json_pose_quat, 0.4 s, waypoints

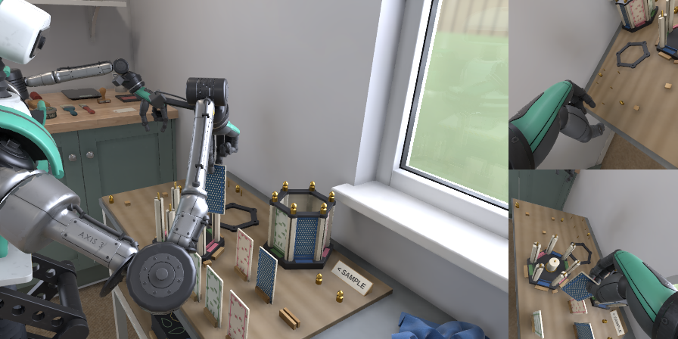R 447 -113 299, 1 4 -100, 60 80 3, 0, tips 16 43 123, 21 57 124, 4 56 125, -10 40 66, -21 39 59. L 471 423 238, -1 0 -100, -88 48 1, 20, tips 15 -22 124, 15 -72 125, 6 -43 74, -9 -40 66, -22 -39 59. Base. Camera 119 -873 637, 46 80 -38, 87 -48 4
{"right": {"position": [0.447, -0.113, 0.299], "rotation": [0.001, -0.314, -0.949, -0.018], "gripper": 0.000, "thumb": [0.016, 0.043, 0.123], "index": [0.021, 0.057, 0.124], "middle": [0.004, 0.056, 0.125], "ring": [-0.010, 0.040, 0.066], "little": [-0.021, 0.039, 0.059]}, "left": {"position": [0.471, 0.423, 0.238], "rotation": [0.002, 0.508, -0.861, -0.003], "gripper": 0.020, "thumb": [0.015, -0.022, 0.124], "index": [0.015, -0.072, 0.125], "middle": [0.006, -0.043, 0.074], "ring": [-0.009, -0.040, 0.066], "little": [-0.022, -0.039, 0.059]}, "base": [0.000, 0.000, 0.000]}

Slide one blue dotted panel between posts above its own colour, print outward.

{"right": {"position": [0.412, -0.028, 0.305], "rotation": [0.007, -0.177, -0.984, -0.017], "thumb": [0.017, 0.054, 0.119], "index": [0.021, 0.052, 0.122], "middle": [0.005, 0.051, 0.123], "little": [-0.021, 0.039, 0.060]}, "left": {"thumb": [0.015, -0.023, 0.124], "index": [0.015, -0.071, 0.125], "little": [-0.021, -0.039, 0.059]}}
